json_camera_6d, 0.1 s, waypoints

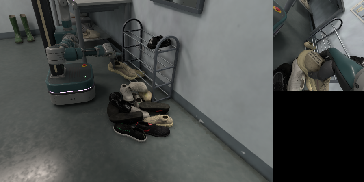R -152 -201 1423, 24 72 66, 9 -69 72, 60, tips 28 11 126, 21 90 128, 3 81 127, -14 75 123, -27 70 109. Base. Camera 1057, 2 -82 -57
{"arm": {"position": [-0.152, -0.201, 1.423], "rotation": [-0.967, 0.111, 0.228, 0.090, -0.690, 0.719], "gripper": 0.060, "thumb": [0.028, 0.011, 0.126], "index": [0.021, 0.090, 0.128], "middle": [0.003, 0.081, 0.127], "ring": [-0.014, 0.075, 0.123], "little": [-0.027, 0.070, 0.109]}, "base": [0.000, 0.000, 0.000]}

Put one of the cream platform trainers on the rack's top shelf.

{"arm": {"position": [-0.201, -0.311, 1.456], "rotation": [-0.960, 0.280, 0.026, -0.190, -0.713, 0.675], "gripper": 0.046, "thumb": [0.021, 0.046, 0.119], "index": [0.022, 0.080, 0.129], "middle": [0.004, 0.067, 0.123], "ring": [-0.013, 0.062, 0.120], "little": [-0.027, 0.070, 0.109]}, "base": [0.000, 0.000, 0.000]}
